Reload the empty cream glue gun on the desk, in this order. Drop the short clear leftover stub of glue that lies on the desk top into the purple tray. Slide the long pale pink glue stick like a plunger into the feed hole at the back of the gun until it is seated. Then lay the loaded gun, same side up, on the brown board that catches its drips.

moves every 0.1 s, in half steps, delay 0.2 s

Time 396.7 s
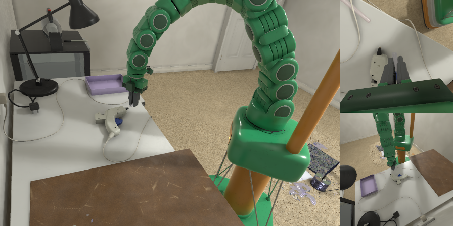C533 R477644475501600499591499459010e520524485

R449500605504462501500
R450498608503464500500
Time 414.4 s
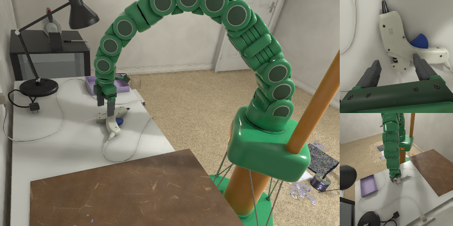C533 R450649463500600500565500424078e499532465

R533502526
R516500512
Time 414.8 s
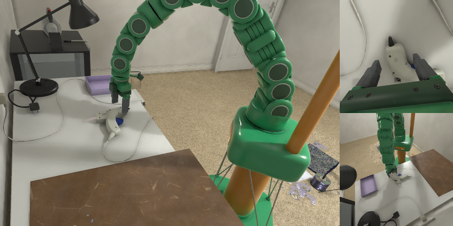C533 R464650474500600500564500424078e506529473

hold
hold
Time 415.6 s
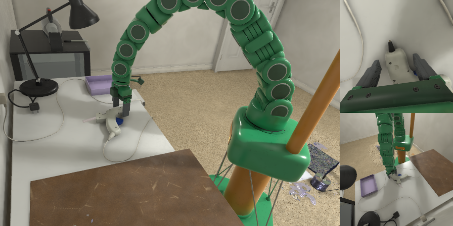C533 R465657474501600500564500423078e504533474

R500500500500500503460
R500498500500500503460
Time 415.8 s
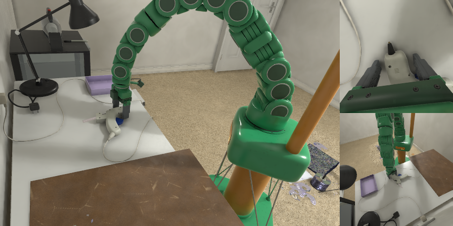C533 R465658474501600500564500423078e502535474

R500498500500500500460
R500500500500500500460
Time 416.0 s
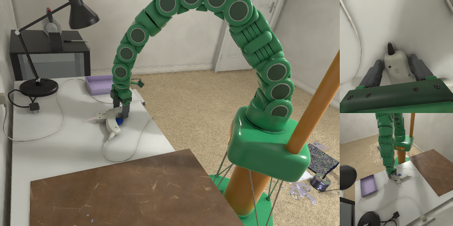C533 R465659474500600501564501423061e503535474

R500500500500500500490
R500492500500500500490
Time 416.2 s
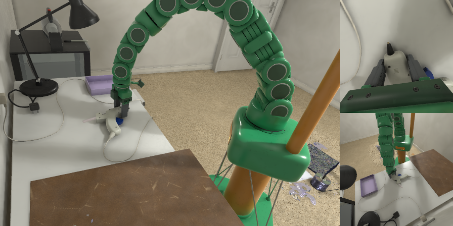C533 R465658474500600500564500423053e503535474

R500486500500500500490
R500482500
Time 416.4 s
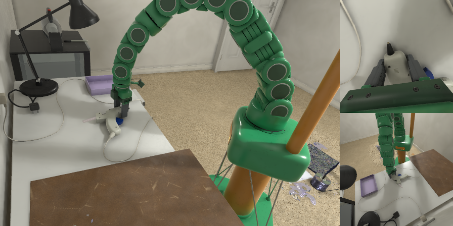C533 R465658474500600500564500423053e503535474

R500482500
R500486500
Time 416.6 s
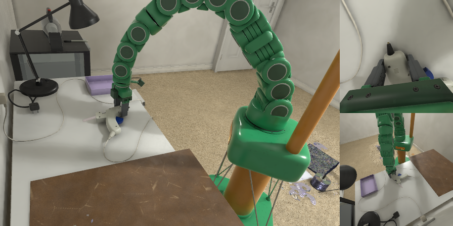C533 R465657474500600501564501423053e503534473

hold
hold
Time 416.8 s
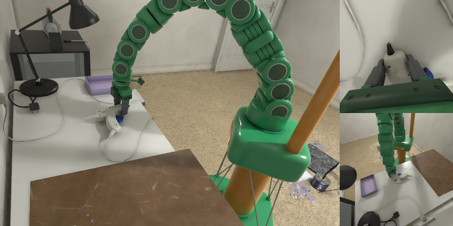C533 R465655474500600501564501423053e504532473

hold
R500490497502496494500
R498478496509490489500
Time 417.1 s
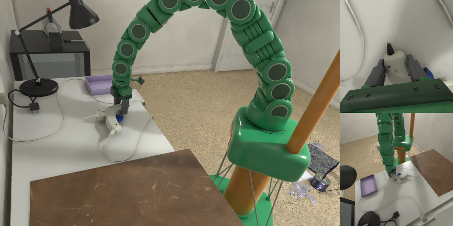C533 R465655474500600501564501423053e504532473

R493458492518480481500
R486442489526472474500
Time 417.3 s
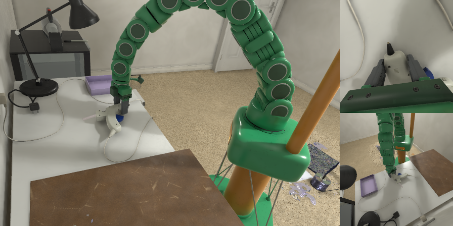C533 R465653474503600503566500424053e504532472

R478432483535468469500
R467424474541466468500
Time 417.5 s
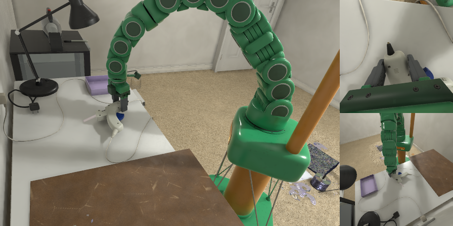C533 R464648473510599511572501431053e502530467

R463424463545462469500
R461428453548462472500
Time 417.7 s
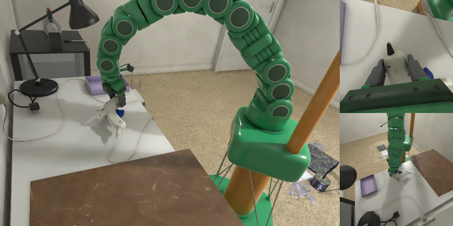C533 R461641472519595526580501440053e498530456

R459432442550462476500
R461436433550464479500
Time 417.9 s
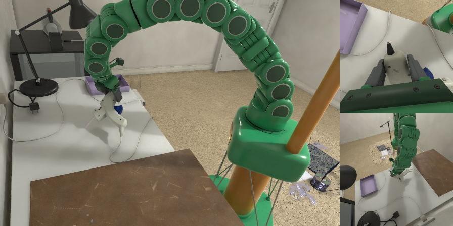C533 R457633467524586545588500453053e495532442

R464444420554462484500
R470448412553462488500e519574367
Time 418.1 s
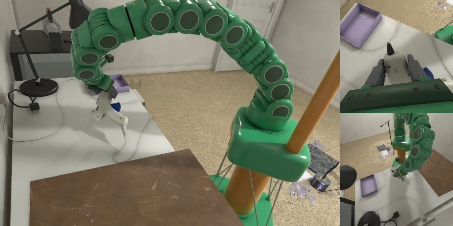C533 R453626461523574563594500465053e494537427

R480460410550466491500e527568373
R487464410545470495500e533566391
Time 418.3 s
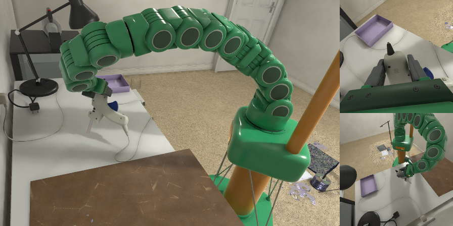C533 R449620452516559579598501479053e494544414

R494474411542470498500e539570406
R504480411542472498500e548570411
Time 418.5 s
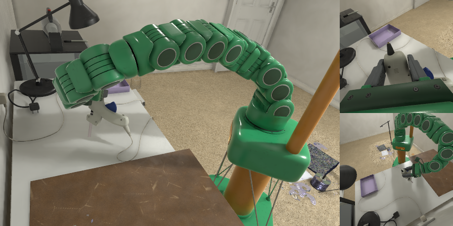C533 R447616443507544590600501491053e497552400

R509482408542472502500e551560407
R514488409537474504500e551550407
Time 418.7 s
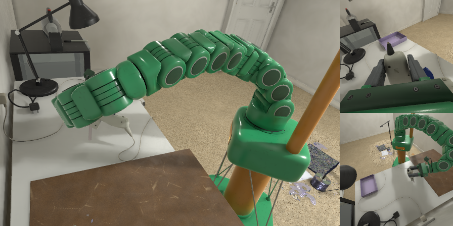C533 R447613433497529596600501502053e502559390

R517498421533478503500e545544418
R516512444522486502500e528538443
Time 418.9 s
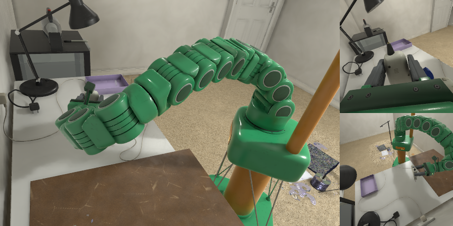C533 R448612423487514598599501513053e507565380

R511524470e512530469
R505524491e498518486
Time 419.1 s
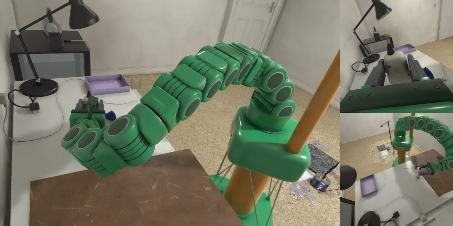C533 R449612415479503598598500521053e512570372

R501516498e497510490
R500508503
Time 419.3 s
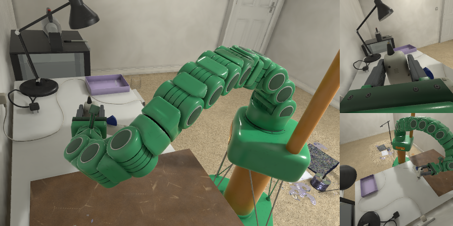C533 R450615413479501598598500521053e514573368

hold
hold
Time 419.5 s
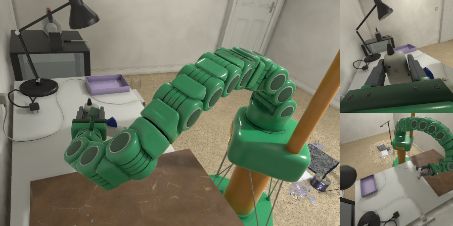C533 R450616413479501598598500521053e513574367

R500508500498500499500
R500512500
R500514503e498504493
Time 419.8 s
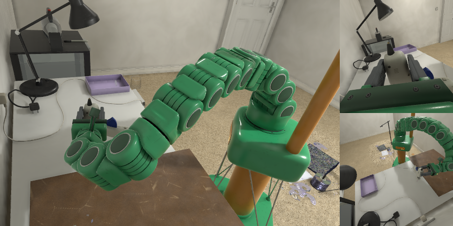C533 R450616413478500598598500522053e513574367

R500500500498500499500e500498500
R500500500
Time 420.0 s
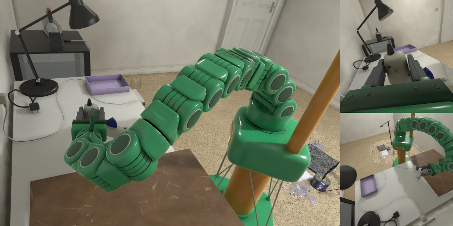C533 R450616412478500598598500522053e513575367

hold
R500500503
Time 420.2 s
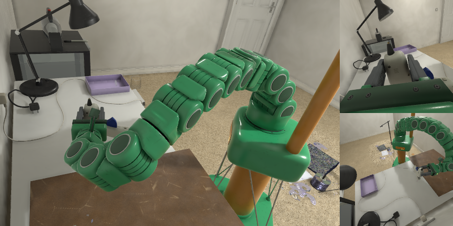C533 R450616412478500598598500522053e513574366

hold
hold
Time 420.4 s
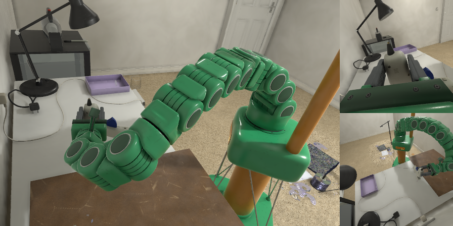C533 R450616412478500598598500522053e514574367

R502486501
R502472501498500499500e505466491
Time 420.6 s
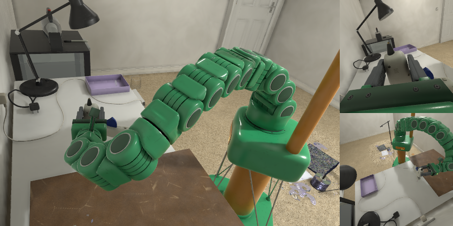C533 R450616413478501598598500522053e514574367

R505462497490500497500
R513468487478500495500
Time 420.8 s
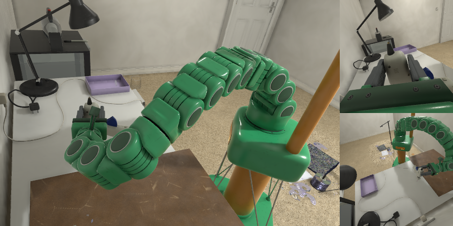C533 R450615413478501598598500522053e514573367

R520488478465500493500
R530508472453500488500
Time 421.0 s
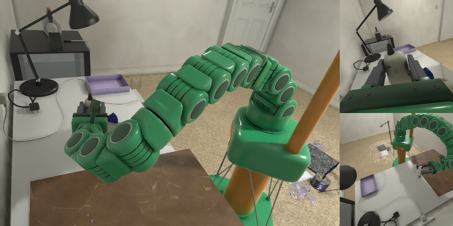C533 R451610412479506597598500522053e515567366

R536526467442500487500
R537540466436500485500
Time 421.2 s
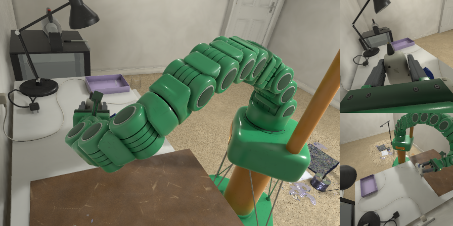C533 R454610410479521596598500521053e517559366

R536552462433498485500
R535562459433498485500
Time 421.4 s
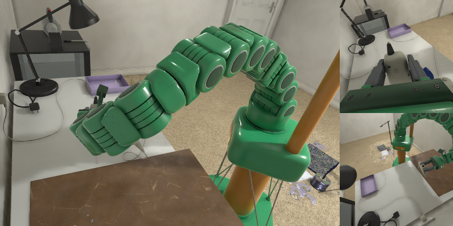C533 R458614406481542588598500521053e520548368

R539572451434500483500
R540578443433500485500
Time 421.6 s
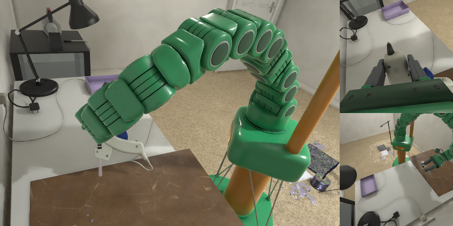C533 R461618403482559579598500522053e521538373

R544586428433500485500
R546588416434500483500
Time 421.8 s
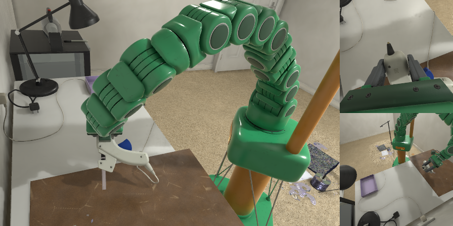C533 R466628396487580558598500521053e521532380

R547582409440500485500
R547574409447498489500
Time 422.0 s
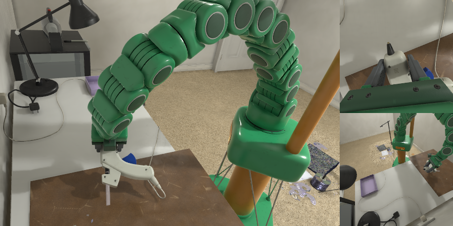C533 R470635391491590542598500521053e519529388

R535562423461498492500
R525552443472498493500
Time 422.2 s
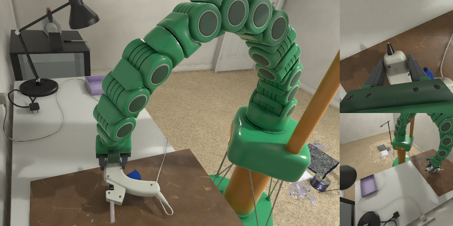C533 R476647378496598517598500521053e517531393

R515536471485500496500
R506524492
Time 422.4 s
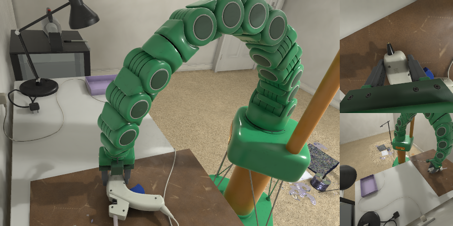C533 R480653370499600505598500521053e516534395

R502512501
hold
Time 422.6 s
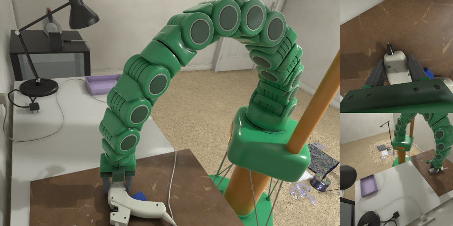C533 R481656368500600501598500521053e515537396

hold
hold
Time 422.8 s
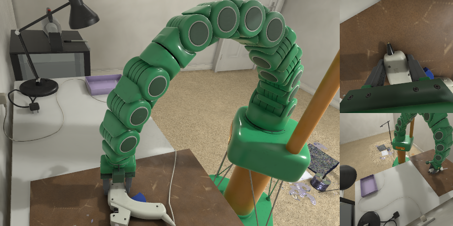C533 R481657368500600500598500521053e515539396

hold
hold
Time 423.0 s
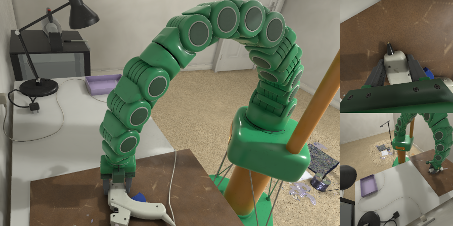C533 R481657368500600501598500521053e515539396

hold
hold
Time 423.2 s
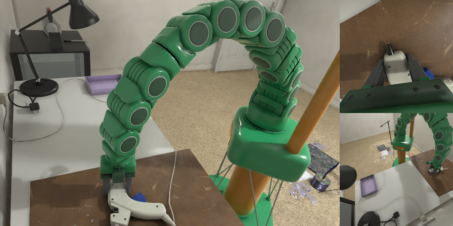C533 R481657368500600501598500521053e515539396

R502500501500500500523
hold
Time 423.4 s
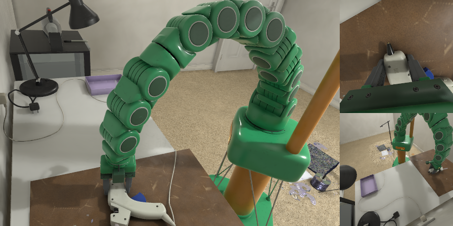C533 R481657368500600501598500521053e515539396

hold
hold
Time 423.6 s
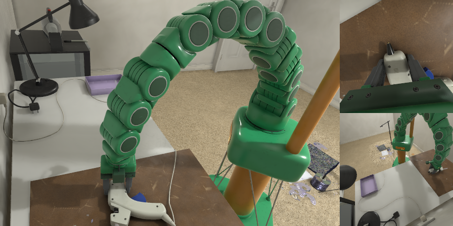C533 R481657368500600501598500521061e515539396

R500498500
R500486500
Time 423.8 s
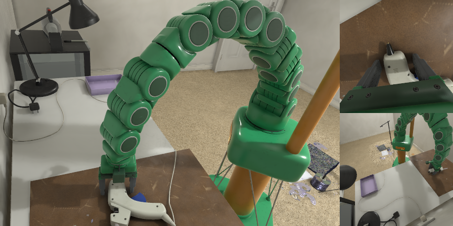C533 R481657368500600501598500521076e515539396

R501466498
R501434493
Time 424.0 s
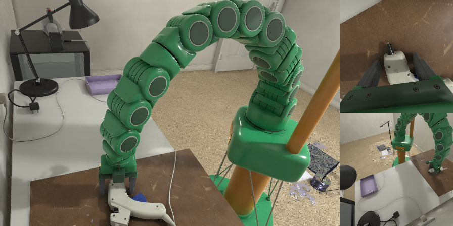C533 R481657368500600501598500521076e515538396

R501406483
R506396467
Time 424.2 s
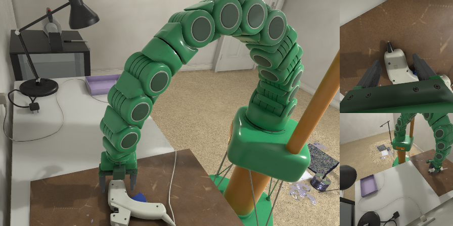C533 R481653368500600501598500521076e516536396

R512404456
R508428461
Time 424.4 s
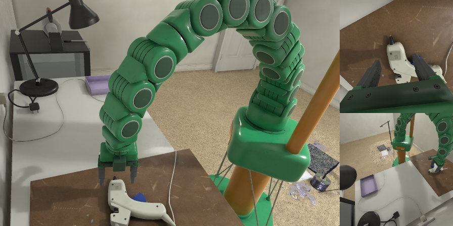C533 R481641366500600501598500521076e518529397

R506454474
R502476484
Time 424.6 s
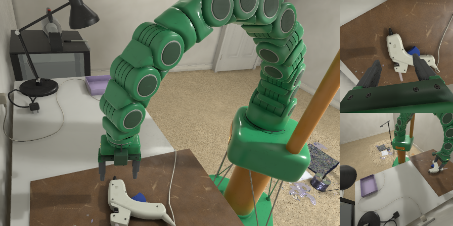C533 R483632361500600501598500521076e522523395

hold
hold
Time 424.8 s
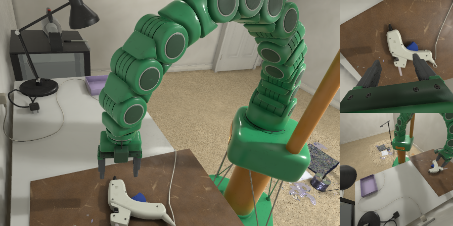C533 R483628358500600501598500521076e524520394

hold
hold
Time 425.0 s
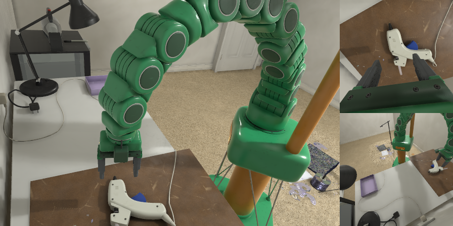C533 R483628358500600501598500521076e524520393

hold
hold
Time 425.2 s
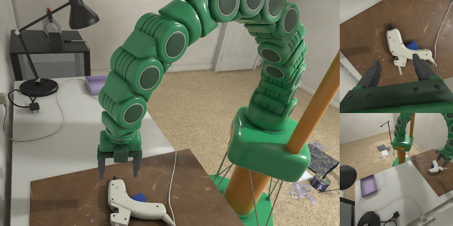C533 R483628358500600501598500521076e524520393

hold
hold
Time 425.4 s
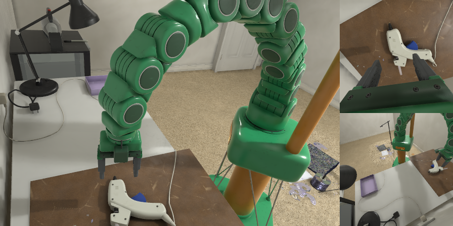C533 R483628358500600501598500521076e524520393

hold
hold
